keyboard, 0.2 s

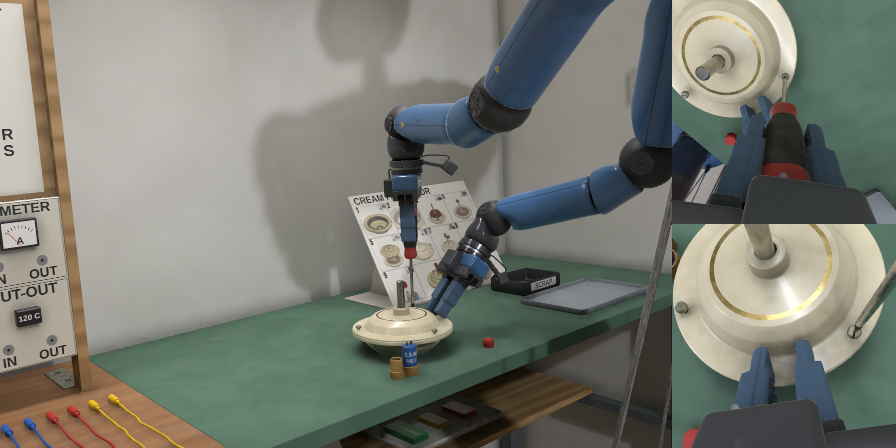R 181 374 1397, -60 74 -31, -46 0 89, 19. L 136 226 1437, 0 100 0, 21 0 98, 30. Base. Camera 438, -1 14 99, 100 6 0

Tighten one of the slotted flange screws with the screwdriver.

L> f3 e20 x30
